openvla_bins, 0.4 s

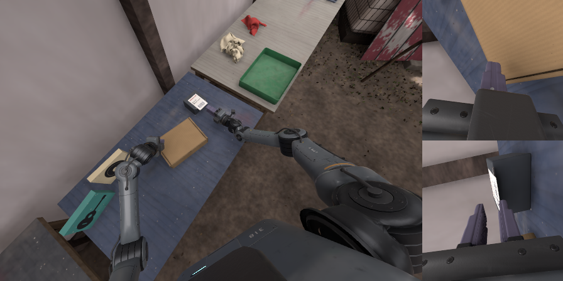R -15 -204 904, -74 -57 36, 11 43 90, 22. L -274 4 772, 3 -26 97, -4 97 26, 0. Base. Camera 871, 0 -35 -94

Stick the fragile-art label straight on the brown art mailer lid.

126 126 130 128 127 128 60 128 128 128 128 128 128 0 128 128 128
